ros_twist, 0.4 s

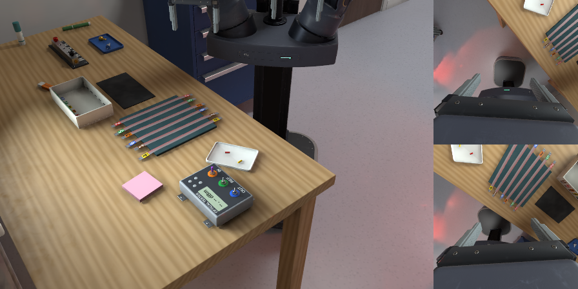R 400 -197 1073, 0 0 -100, 0 -100 0, 110. L 368 84 1111, 0 0 -100, 0 -100 0, 110. Camera 1536 107 1597, -75 -17 -63, -20 98 -3

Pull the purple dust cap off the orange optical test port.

right_twist: {linear: {x: 0.034, y: 0.010, z: -0.011}, angular: {x: -0.02, y: -0.04, z: -0.02}}
right_gripper: {position: 0.070}
left_twist: {linear: {x: 0.000, y: -0.001, z: 0.001}, angular: {x: 0.00, y: 0.00, z: 0.00}}
left_gripper: {position: 0.110}
